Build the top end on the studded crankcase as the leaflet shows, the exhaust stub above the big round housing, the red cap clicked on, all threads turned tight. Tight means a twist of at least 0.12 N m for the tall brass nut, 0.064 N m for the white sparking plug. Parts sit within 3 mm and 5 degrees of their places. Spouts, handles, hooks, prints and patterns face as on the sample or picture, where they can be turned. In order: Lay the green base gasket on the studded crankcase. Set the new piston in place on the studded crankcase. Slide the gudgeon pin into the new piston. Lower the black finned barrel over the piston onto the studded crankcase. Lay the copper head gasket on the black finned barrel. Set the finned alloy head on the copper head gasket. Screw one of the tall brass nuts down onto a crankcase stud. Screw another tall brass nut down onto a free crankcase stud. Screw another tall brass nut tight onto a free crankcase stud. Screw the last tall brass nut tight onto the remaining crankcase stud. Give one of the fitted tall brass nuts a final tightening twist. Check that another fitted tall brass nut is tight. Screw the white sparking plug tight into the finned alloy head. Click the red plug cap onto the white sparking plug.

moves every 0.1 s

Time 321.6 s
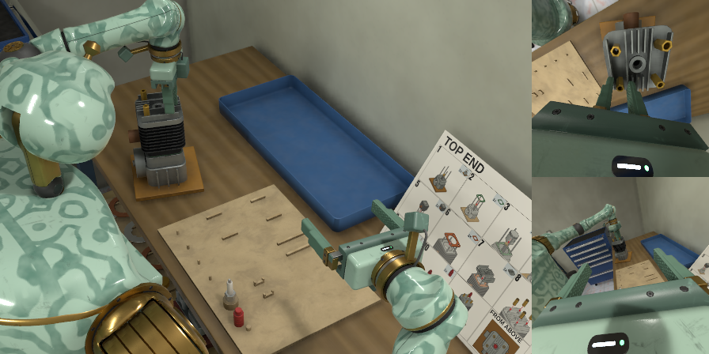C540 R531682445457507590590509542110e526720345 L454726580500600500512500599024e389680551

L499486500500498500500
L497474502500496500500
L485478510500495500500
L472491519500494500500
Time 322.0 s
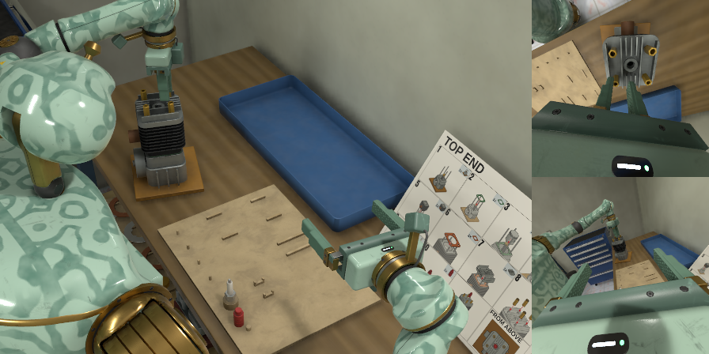C540 R531682445457507590590509542110e526720345 L450718583500600500506500600024e388677551

L464499525500493500500
L464503525500494500500
L476508517500496500500
L488512508
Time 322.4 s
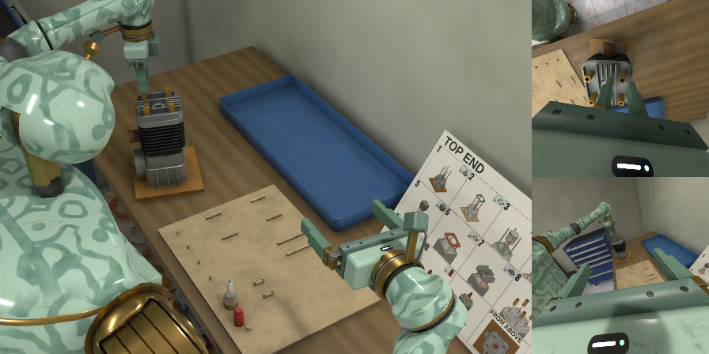C540 R531682445457507590590509542110e526720345 L438720592501600500499500600024e381677550

L496514502
L499514500
L500509500
hold
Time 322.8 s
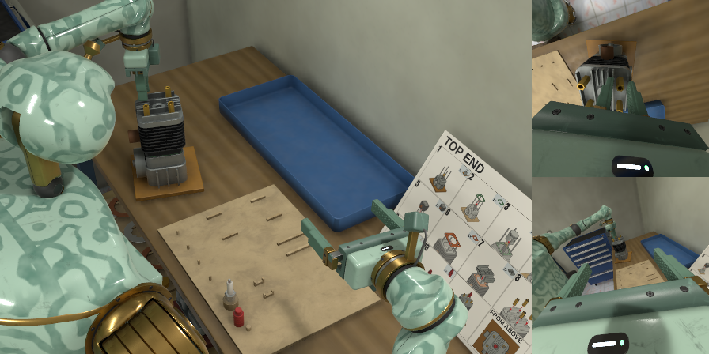C540 R531682445457507590590509542110e526720345 L438725592500600500499500600024e380679549

hold
L500499499500500500476
hold
hold
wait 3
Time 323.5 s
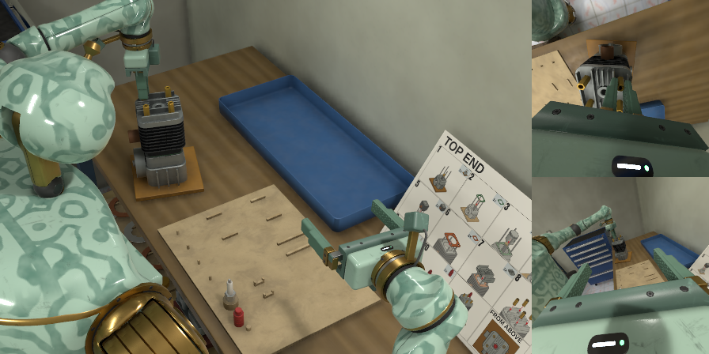C540 R531682445457507590590509542110e526720345 L438725592500600500499500600011e380679549

L500499500500506500500
L500499499500512500500
L499499499500515500500
L499499499500516500500
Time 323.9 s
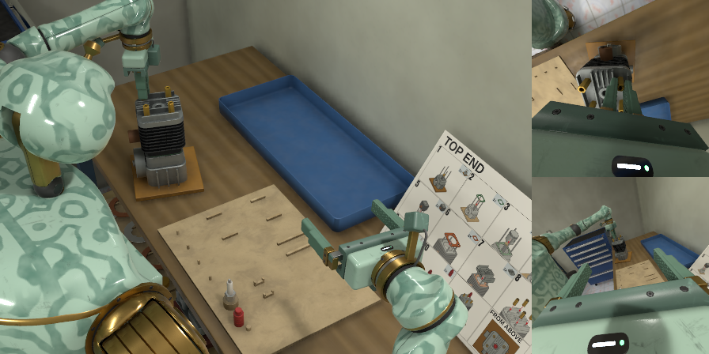C540 R531682445457507590590509542110e526720345 L438725592500600500509500600011e380680549

L500499500500517500500
L500499500500517500500
L500499499500512500500
hold
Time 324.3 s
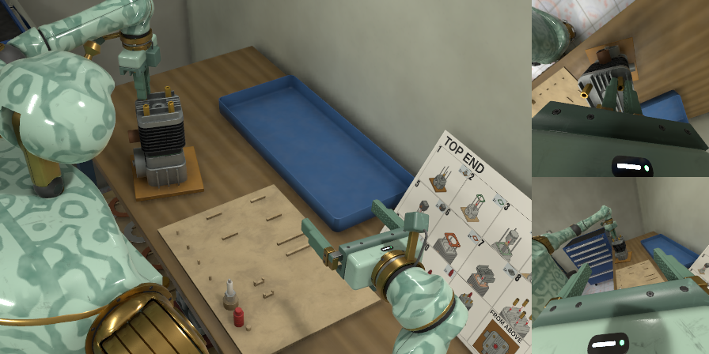C540 R531682445457507590590509542110e526720345 L438725592500600500526500597012e380680549

L500499500500504500500
hold
hold
L500499500500503500512
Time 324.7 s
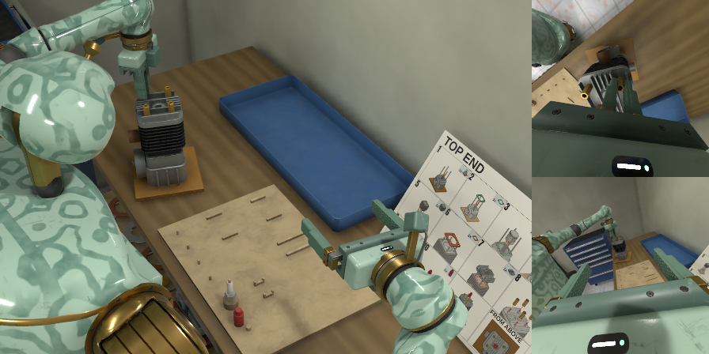C540 R531682445457507590590509542110e526720345 L438725592500600500527500596012e380680549

hold
hold
L499500499
hold
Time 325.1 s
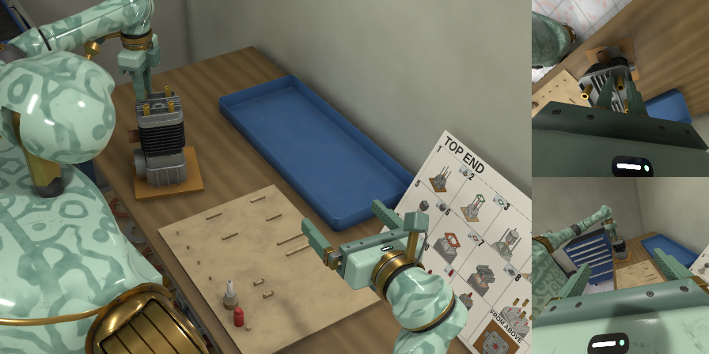C540 R531682445457507590590509542110e526720345 L438725592500600500529500596024e380680549

hold
hold
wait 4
L500484498
L502471493
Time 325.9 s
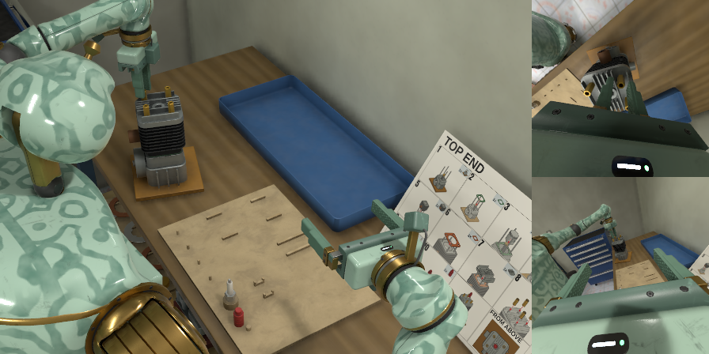C540 R531682445457507590590509542110e526721345 L438721592500600500529500596024e380679549

L510474476500501500500
L517486459500501500500
L521495451500501500500
L522500450
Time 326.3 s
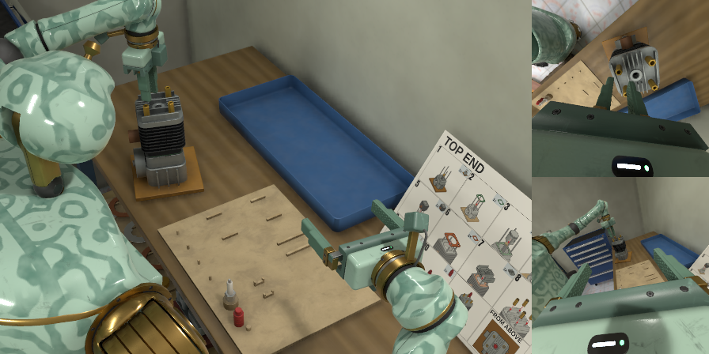C540 R531682445457507590590509542110e526720345 L445716574500600501531499595024e379676549

L522503449499501500500
L522505449499502500503
L522508449
L522510450499501500500
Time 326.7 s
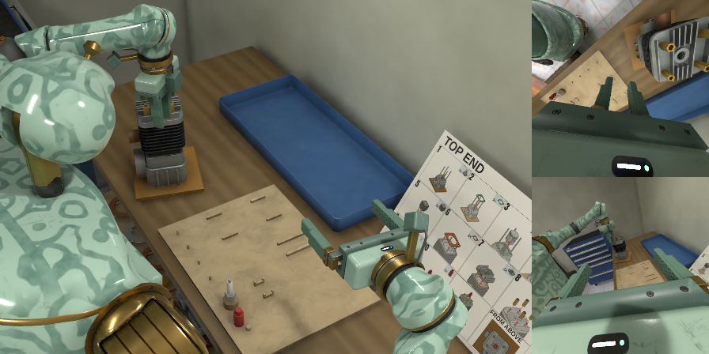C540 R531682445457507590590509542110e526720345 L452718556500600501532499595027e381676550

L522512450499501500500
L522514450499502500500
L521516450
L521517451
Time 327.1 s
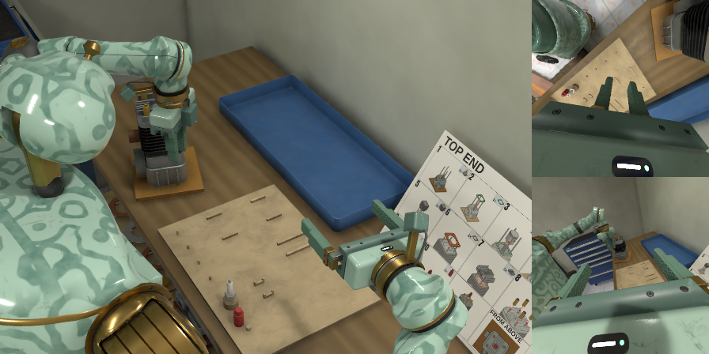C540 R531682445457507590590509542110e526720345 L462724532500600500534500594027e391678551

L521519452500501499500
L521520453500502499500
L520521453
L520522453499501500500
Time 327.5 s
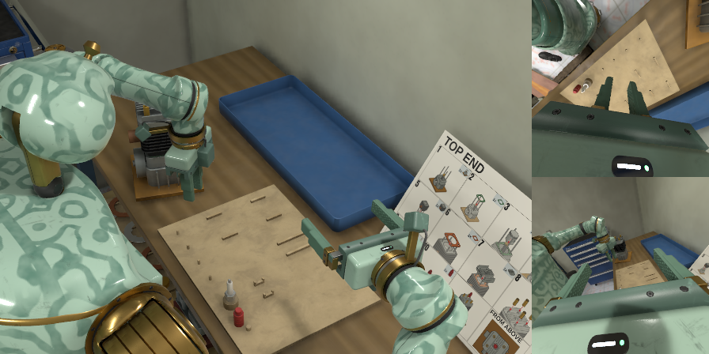C540 R531682445457507590590509542110e526720345 L469732514500600500535500594027e407681550

L519524454499501500500
L519524456
L519526457499501499500
L519528457500502499500
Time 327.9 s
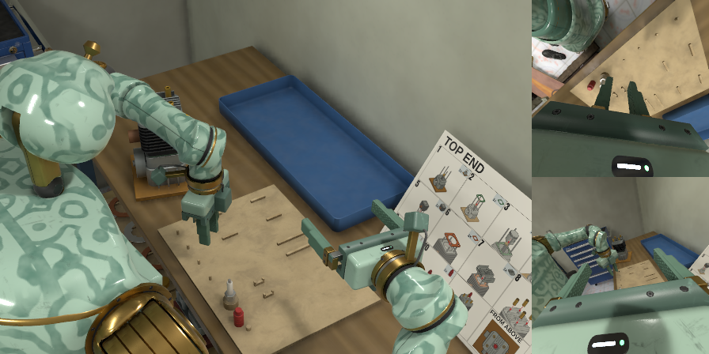C540 R531682445457507590590509542110e526720345 L478744493500600499537501593027e424688545

L518529457
L517527460e533524477
L511517476499501500500
L504506492
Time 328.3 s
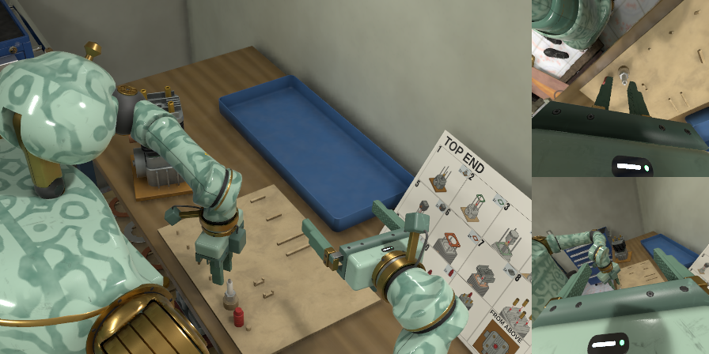C540 R531682445457507590590509542110e527721345 L483753480499600500538501592027e438696536

hold
L499499500500500499500
hold
hold
L500500501
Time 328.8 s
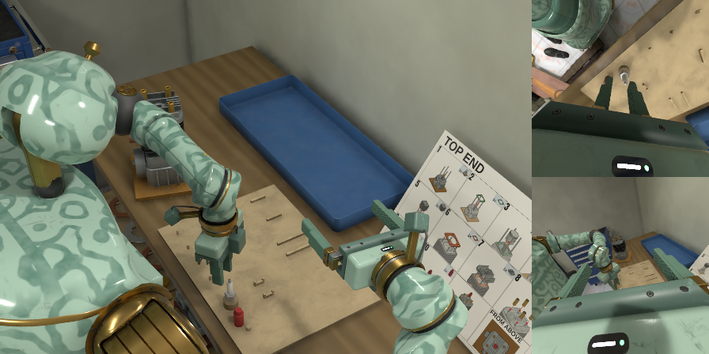C540 R531682445457507590590509542110e527721345 L483753479500600499539501592027e438696536

hold
L503504502
L508513505
L509519506
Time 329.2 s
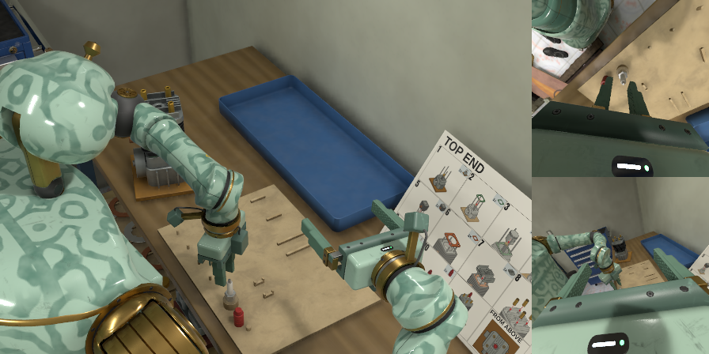C540 R531682445457507590590509542110e527721345 L485756481500600499539501592027e437698535

L506522504
L502520501
L500516499
L499510499
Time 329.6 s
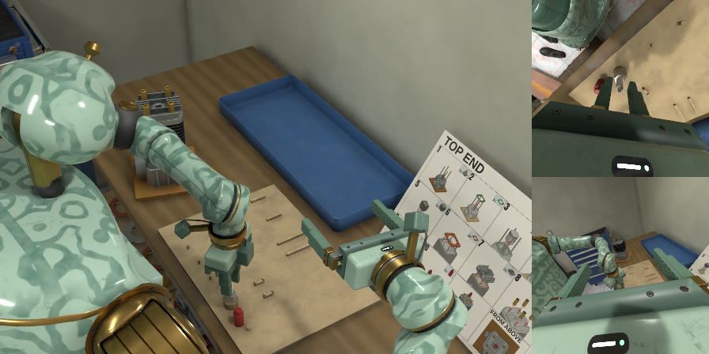C540 R531682445457507590590509542110e527721345 L487764481500600499539501592027e437704533

L499504500
hold
hold
L500500500500500500480
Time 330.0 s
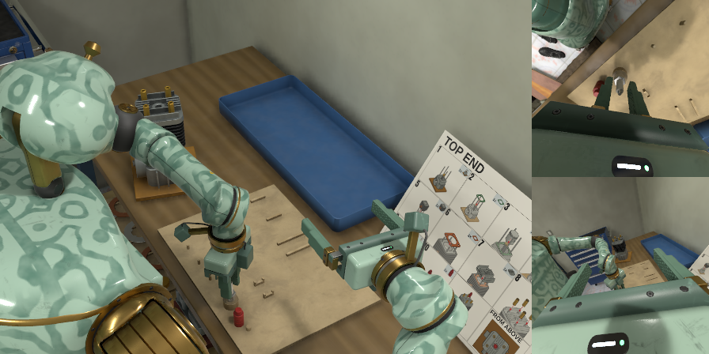C540 R531682445457507590590509542110e527721345 L487765482500600499539501592027e436705533

hold
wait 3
L500499500
hold
hold
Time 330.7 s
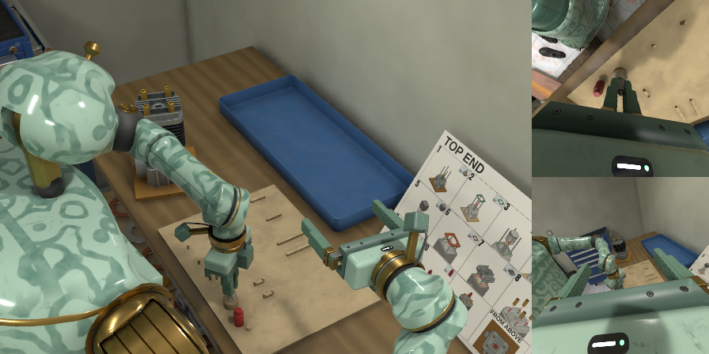C540 R531682445457507590590509542110e527721345 L487766481500600499539501592010e436705533

hold
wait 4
L500487501500495500500
L500474502500489500500
L496465511500484500500
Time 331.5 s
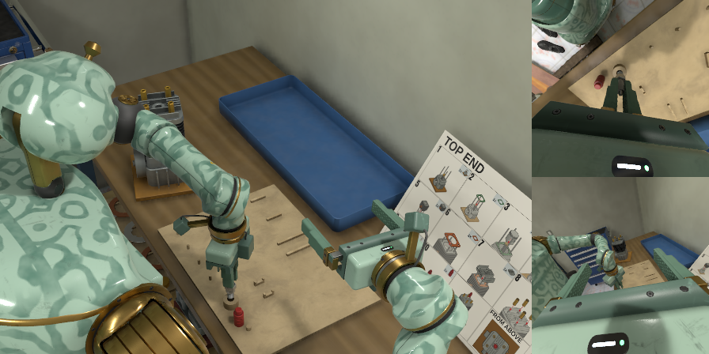C540 R531682445457507590590509542110e527721345 L487759482500600499529501596010e437701535

L491461521500480500500
L486458533500475500500e476467521
L483459540500471500500
L481461544500467500500
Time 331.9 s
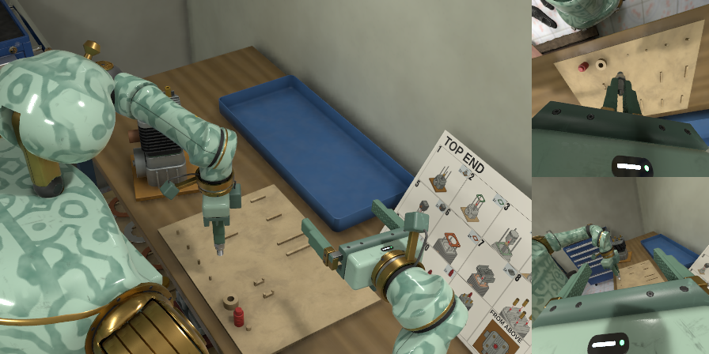C540 R531682445457507590590509542110e526720345 L481742497501600499491501600010e428687543

L480463545500463501500
L480464547500460501500
L479466548500460501500
L478467550500460500500
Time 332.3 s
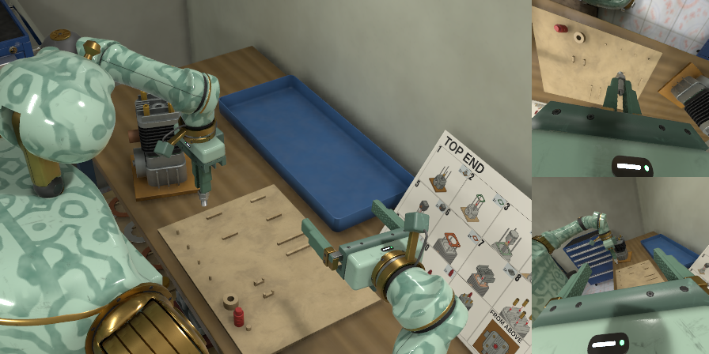C540 R531682445457507590590509542110e526720345 L473727517500600499438501579010e411673549

L478469550500460500500
L478472551500460501500
L478473552500460501500
L477476553501460501500
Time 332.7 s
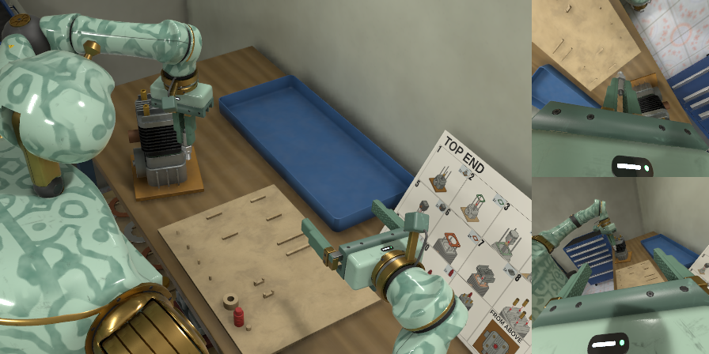C540 R531682445457507590590509542110e526720345 L465715539500600499405501531010e395665550

L477478553501461501500
L476481555500460500500
L476484555500460500500
L476489556501460500500
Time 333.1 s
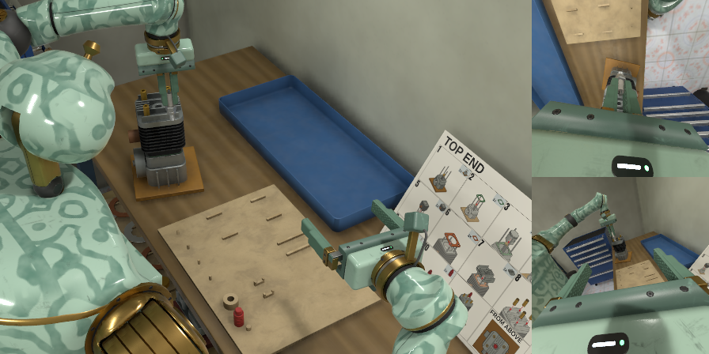C540 R531682445457507590590509542110e526720345 L455708562501600498404500473010e385662549

L476493556501461501500
L476500555501461501500
L478507551501464500500
L486517532501478500500
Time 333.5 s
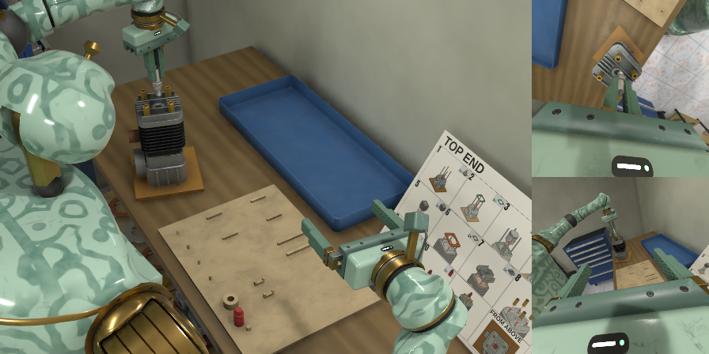C540 R531682445457507590590509542110e526720345 L447709584501600499431500427010e384662549

L494524513501492500500
L499518502
L500507500
hold
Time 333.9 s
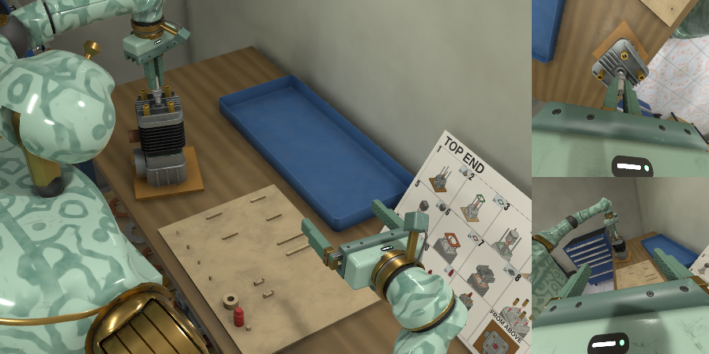C540 R531682445457507590590509542110e526720345 L446715586501600499433500425010e384665549

hold
hold
L500502499
L499504499
L499505500500500501500
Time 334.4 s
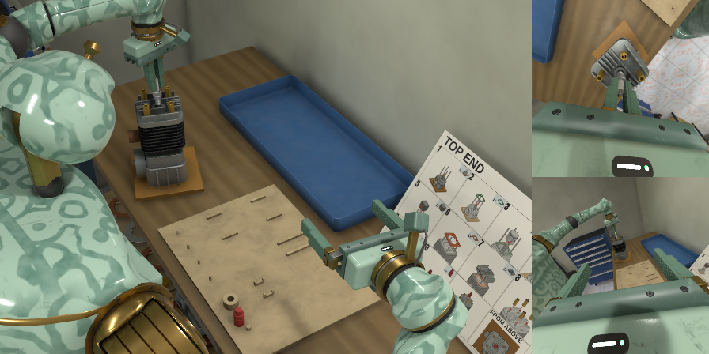C540 R531682445457507590590509542110e526720345 L446717586501600499433500426010e383665549

L500505500
L500505500
L499505500
L499506500
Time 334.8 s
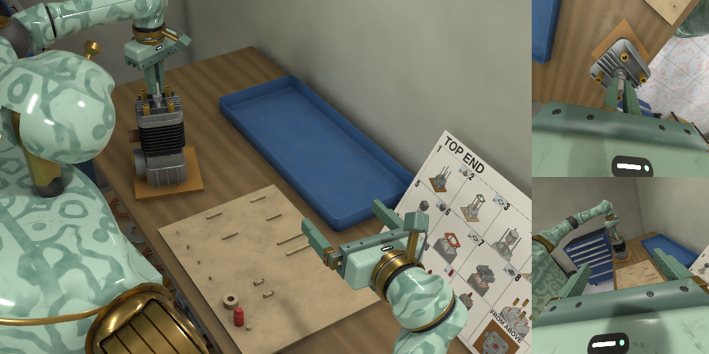C540 R531682445457507590590509542110e526720345 L446719586500600500433500426010e384666549

L500506499
L500505499
L500505500
L500503500
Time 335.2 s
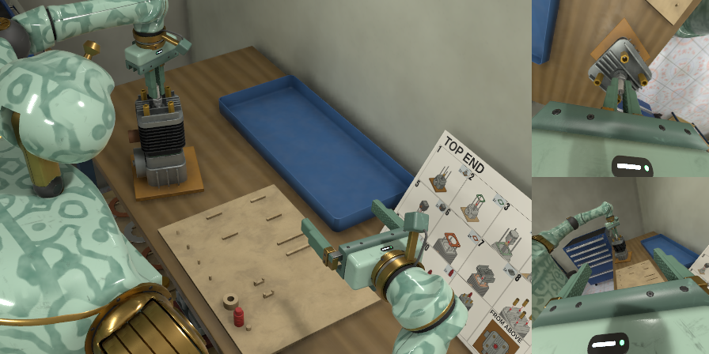C540 R531682445457507590590508542110e526720345 L446721586500600500433500426010e384667549

hold
hold
L500503500500524499500
L500503500499548499500
L500503500499558500500
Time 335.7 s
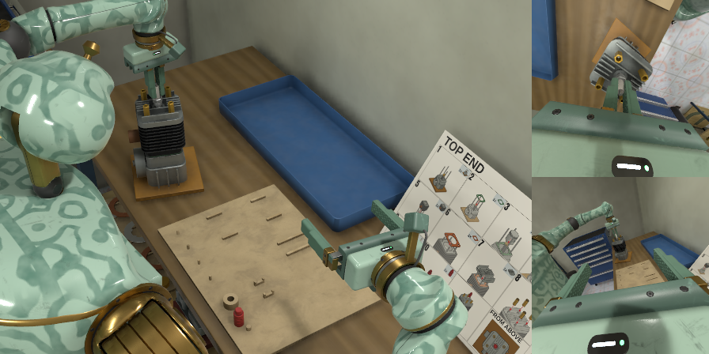C540 R531682445457507590590509542110e526720344 L446721586500600500413500451010e384668550

L500503500499560500500
L500503500499560500500
L500503500499560500500
L500503500499559500500
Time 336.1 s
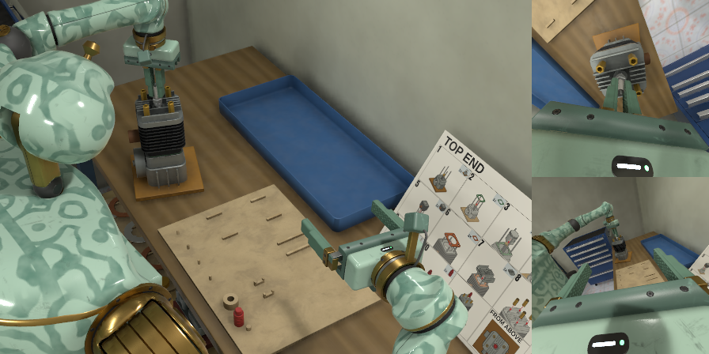C540 R531682445457507590590509542110e526720345 L446721586500600500407500536010e384671550

L500503499499560500500
L500503499499560501500
L500503500499559501500
L500503500499560501500
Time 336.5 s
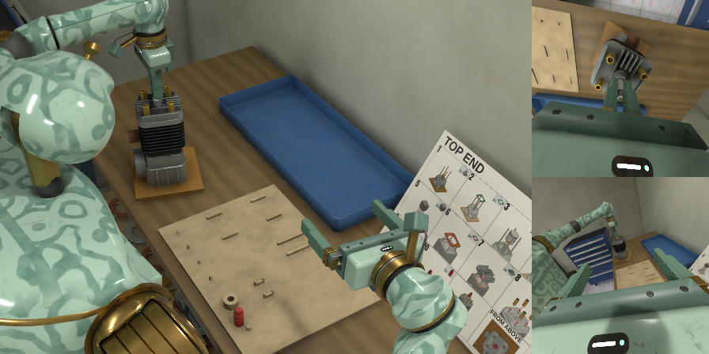C540 R531682445457507590590509542110e526720345 L446721586500600500457500590010e384674550

L499503500499560501500
L499503500499560501500
L499503500500560501500
L499503500500560501500
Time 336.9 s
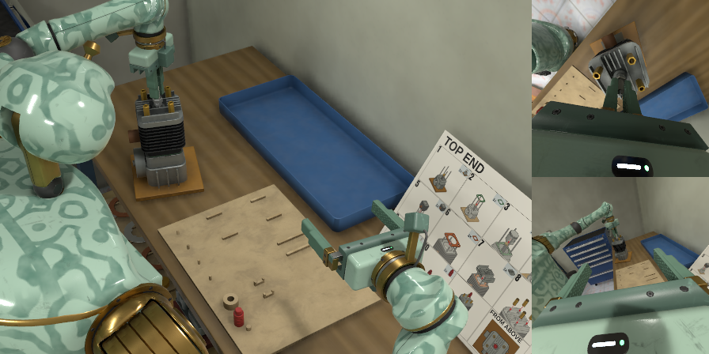C540 R531682445457507590590509542110e526720344 L446721586500600500541499591010e384677550

L500503500500560501500e501504500
L500503500500560501500
L500503500500556501500
L500503500500543501500
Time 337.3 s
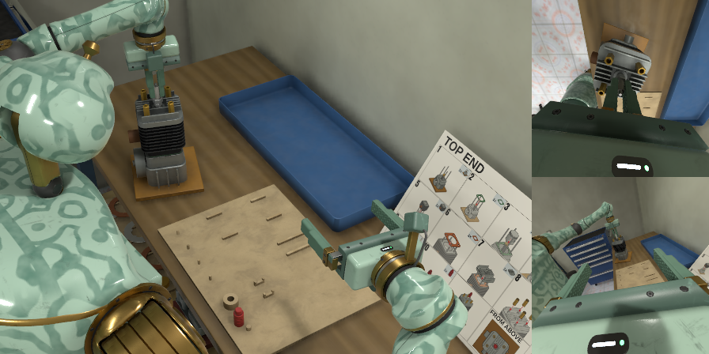C540 R531682445457507590590509542110e526720344 L446721586500600500598500518010e384679550

L500503500500529500500
L500503500500522500500
L500503500500520500500
L500503500500520500500
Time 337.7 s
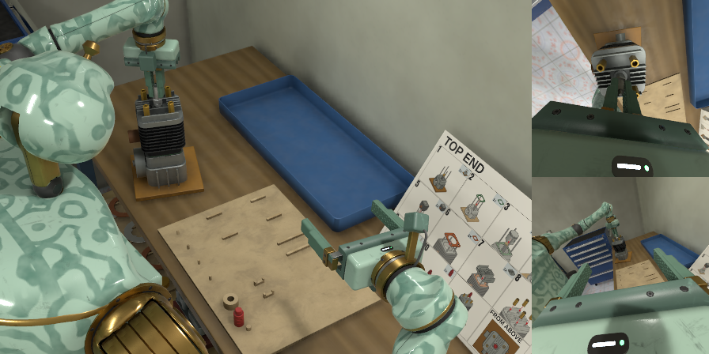C540 R531682445457507590590509542110e526720345 L446721586500600500598500482010e385680550

L500503500500523500500
L500503500500536500500
L500503500500550500500
L500503500500558500500
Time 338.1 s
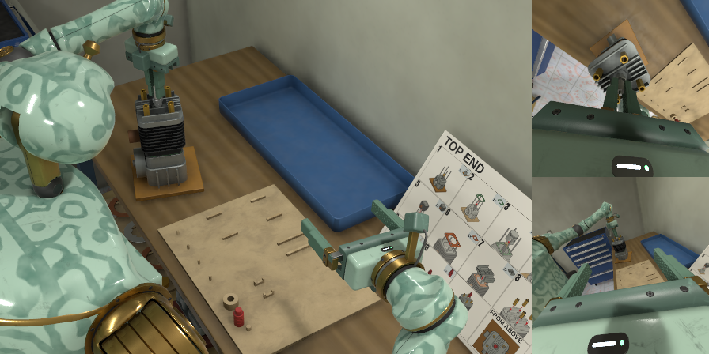C540 R531682445457507590590509542110e526720344 L446721586501600500583500444010e385682550

L500503500500556500500
L500503500500536500500
hold
L500503500500503499500
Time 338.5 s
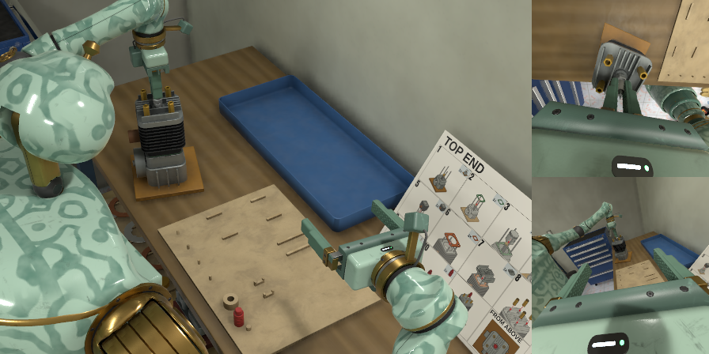C540 R531682445457507590590509542110e526720344 L446721586500600501533500406010e386684550

hold
hold
L500500500500500500500
hold
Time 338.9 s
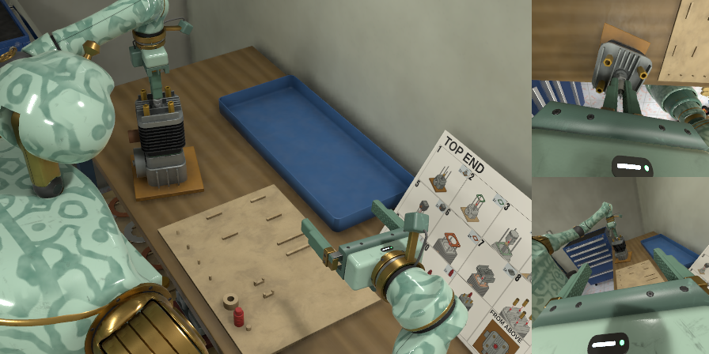C540 R531682445457507590590509542110e526720344 L446721586500600500533500406010e386684550

hold
hold
L500500500500500500512
hold
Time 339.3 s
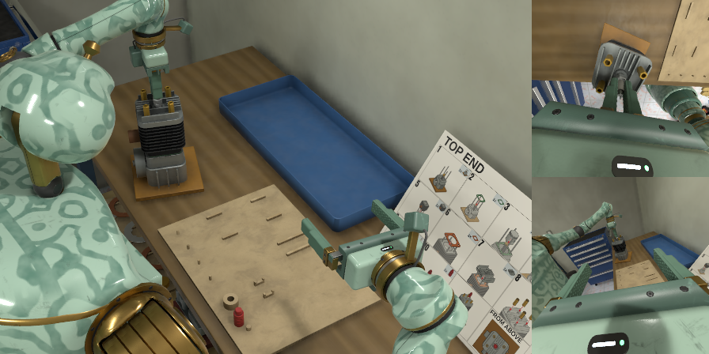C540 R531682445457507590590509542110e526720345 L446721586500600500533500406022e386684550

L500500500500498500500
L500501500500480499500
L500502500500458499500
L499502500500445500500
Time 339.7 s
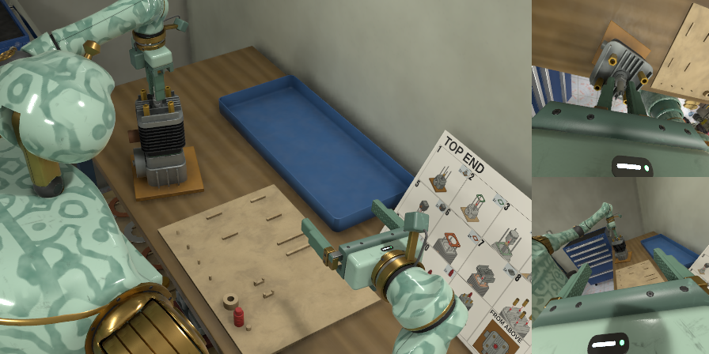C540 R531682445457507590590509542110e526720345 L446722586501600500560500420022e385684550

L500500500500442500500
L500499499500441500500
L500499499500441500500
L499499499500441500500
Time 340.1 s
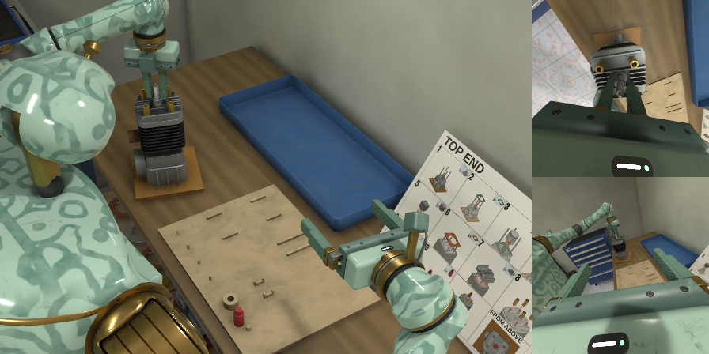C540 R531682445457507590590509542110e526720344 L446722586501600500600500494022e385681550

L499500500500441500500
L500500500500441500500
L500499500500440500500
L500499500500441500500
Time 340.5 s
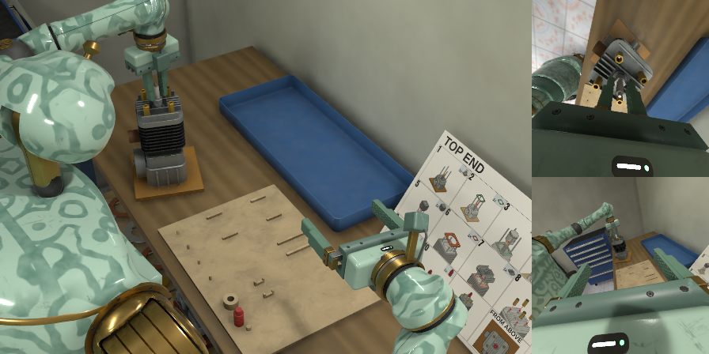C540 R531682445457507590590509542110e526720344 L446722586500600500569500572022e384678550

L500500500500442500500
L500500499500454500500
L500499499500469500500
L499499500500478500500
